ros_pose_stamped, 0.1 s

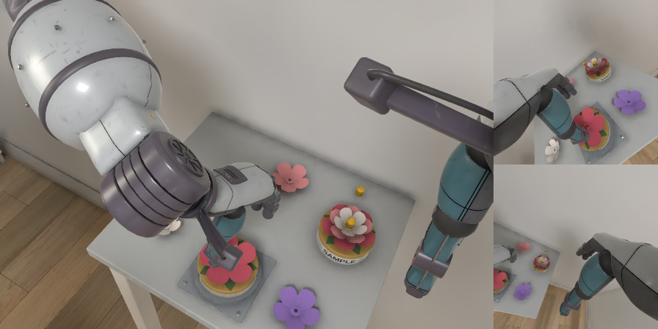R 592 -413 1142, 0 0 -100, 100 0 0, 119, tips 21 -14 152, 30 130 154, 6 130 155. L 584 -188 890, 1 0 -100, -100 4 -1, 94, tips 22 -1 153, 30 -115 155, 6 -115 154. Camera 310 -382 1459, 52 36 -77, 61 -79 4
right_pose: {position: {x: 0.5915, y: -0.4127, z: 1.1420}, orientation: {x: 0.707, y: 0.707, z: 0.001, w: 0.000}}
right_gripper: {position: 0.1190}
right_thumb: {thumb_x: 0.0213, thumb_y: -0.0135, thumb_z: 0.1519}
right_index: {index_x: 0.0300, index_y: 0.1296, index_z: 0.1536}
right_middle: {middle_x: 0.0057, middle_y: 0.1303, middle_z: 0.1545}
left_pose: {position: {x: 0.5841, y: -0.1881, z: 0.8895}, orientation: {x: -0.694, y: 0.720, z: -0.003, w: 0.004}}
left_gripper: {position: 0.0936}
left_thumb: {thumb_x: 0.0217, thumb_y: -0.0008, thumb_z: 0.1529}
left_index: {index_x: 0.0299, index_y: -0.1149, index_z: 0.1547}
left_middle: {middle_x: 0.0060, middle_y: -0.1147, middle_z: 0.1540}

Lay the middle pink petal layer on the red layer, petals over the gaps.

right_pose: {position: {x: 0.5917, y: -0.4128, z: 1.1413}, orientation: {x: 0.707, y: 0.707, z: 0.000, w: 0.000}}
left_pose: {position: {x: 0.6201, y: -0.1842, z: 0.8895}, orientation: {x: -0.635, y: 0.772, z: -0.008, w: 0.003}}
left_gripper: {position: 0.0938}
left_thumb: {thumb_x: 0.0218, thumb_y: -0.0004, thumb_z: 0.1528}
left_index: {index_x: 0.0299, index_y: -0.1146, index_z: 0.1547}
left_middle: {middle_x: 0.0060, middle_y: -0.1143, middle_z: 0.1540}
